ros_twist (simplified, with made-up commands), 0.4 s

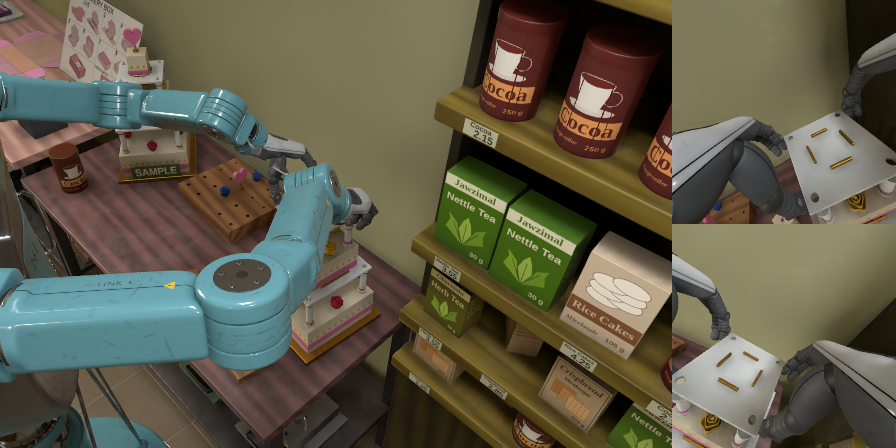R 613 -67 296, -5 27 -96, 99 15 -1, 68, tips 12 6 125, 20 89 126, 4 89 125. L 585 58 295, 7 -26 -96, -94 -33 2, 68, tips 12 -6 124, 22 -89 125, 7 -88 125. Base. Camera 247 -720 1007, 35 64 -68, 89 -46 3

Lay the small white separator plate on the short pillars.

right_twist: {linear: {x: -0.001, y: 0.000, z: -0.005}, angular: {x: -0.01, y: 0.00, z: -0.01}}
right_gripper: {position: 0.066}
right_thumb: {thumb_x: 0.000, thumb_y: 0.000, thumb_z: 0.000}
right_index: {index_x: 0.000, index_y: 0.000, index_z: 0.000}
right_middle: {middle_x: 0.000, middle_y: 0.000, middle_z: 0.000}
left_twist: {linear: {x: -0.001, y: 0.000, z: -0.006}, angular: {x: -0.01, y: 0.00, z: -0.01}}
left_gripper: {position: 0.067}
left_thumb: {thumb_x: 0.000, thumb_y: 0.000, thumb_z: 0.000}
left_index: {index_x: 0.000, index_y: 0.000, index_z: 0.000}
left_middle: {middle_x: 0.000, middle_y: 0.000, middle_z: 0.000}
cmd_vel: {linear: {x: 0.000, y: 0.000}, angular: {z: 0.000}}
